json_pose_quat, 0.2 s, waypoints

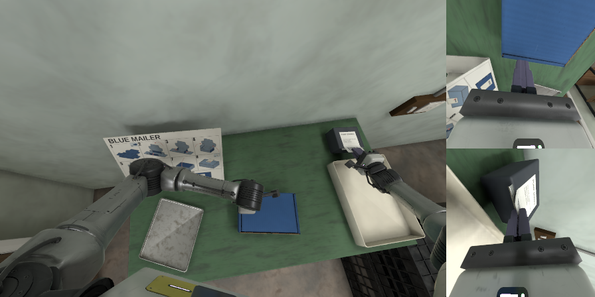R 618 -509 92, 83 24 -50, 48 14 87, 1. L 287 -51 132, 0 0 -100, -98 -21 0, 0. Base. Head 13 69. Camera 214 13 832, 35 8 -93, 23 -97 0
{"right": {"position": [0.618, -0.509, 0.092], "rotation": [0.300, 0.519, 0.693, 0.401], "gripper": 0.001}, "left": {"position": [0.287, -0.051, 0.132], "rotation": [0.001, 0.778, -0.629, 0.000], "gripper": 0.000}, "base": [0.000, 0.000, 0.000], "head": [0.230, 1.200]}

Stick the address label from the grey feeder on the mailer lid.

{"right": {"position": [0.617, -0.509, 0.091], "rotation": [0.300, 0.520, 0.693, 0.400], "gripper": 0.000}}
